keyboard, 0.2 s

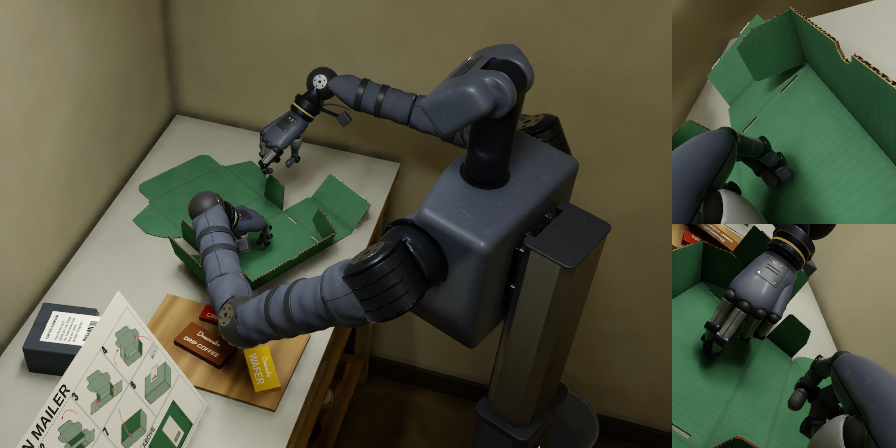R -78 1379 1661, -14 99 -5, -74 -14 -66, 24, tips 16 20 107, 16 74 108, 6 44 74, -10 40 66, -22 39 59. L -136 1468 1492, -8 99 13, -75 2 -66, 60, tips 15 -8 124, 23 -81 125, 7 -84 125, -10 -41 65, -21 -39 58. Base. Camera 1486, 3 68 73, 100 -4 0

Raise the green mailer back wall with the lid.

R> z12 thumb 2 -10 11 index 1 13 12 middle -2 7 23 L> x3
